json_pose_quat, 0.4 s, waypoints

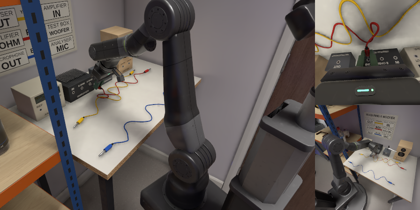R 623 33 52, 44 15 -88, -32 95 0, 13. Camera -209 439 573, 59 -57 -56, -66 -75 7
{"arm": {"position": [0.623, 0.033, 0.052], "rotation": [0.239, -0.155, 0.958, 0.041], "gripper": 0.013}}

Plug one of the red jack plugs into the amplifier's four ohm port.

{"arm": {"position": [0.641, 0.038, 0.054], "rotation": [0.239, -0.162, 0.956, 0.041], "gripper": 0.000}}
